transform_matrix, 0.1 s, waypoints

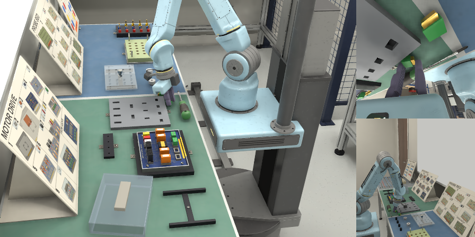R 324 50 20, -23 15 -96, -56 -83 0, 22. Base. Camera 562 1447 852, -16 -83 -54, -99 16 4
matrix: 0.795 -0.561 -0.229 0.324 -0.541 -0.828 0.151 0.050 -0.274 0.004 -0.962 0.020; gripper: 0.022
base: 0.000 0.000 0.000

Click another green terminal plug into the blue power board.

matrix: 0.796 -0.561 -0.229 0.325 -0.540 -0.828 0.151 0.051 -0.274 0.004 -0.962 0.032; gripper: 0.000
